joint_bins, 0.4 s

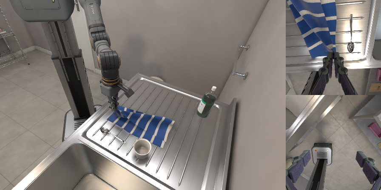R joints 56 0 60 0 -116 0, 642 -216 245, 0 0 -100, 0 -100 0, 106. L joints 34 5 72 5 -106 40, 585 257 107, 0 0 -100, 67 -74 0, 3. Torso joints 874. Camera 1059 226 601, -71 24 -67, 28 96 5

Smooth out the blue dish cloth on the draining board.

128 128 128 128 128 128 255 114 123 136 124 134 130 16 128
